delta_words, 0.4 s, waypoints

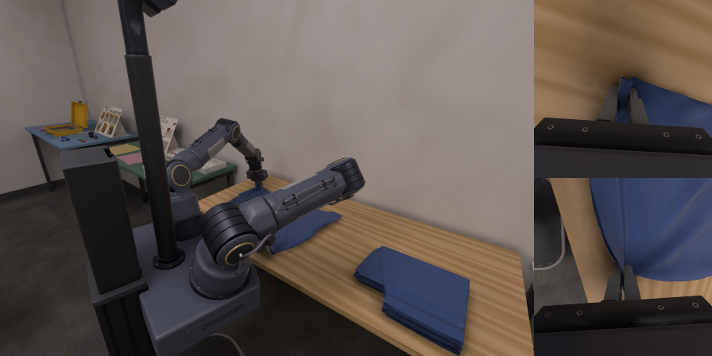R 19 636 817, 26 91 31, 58 -41 71, 3. L -31 642 1390, 16 97 19, 89 -6 -46, 14. Base. Camera 1458, 1 38 92, 100 -2 0

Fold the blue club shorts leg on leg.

R near 1 tipaway 0 close 3 L left 1 down 1 away 1 tipaway 0 close 6 B500500500
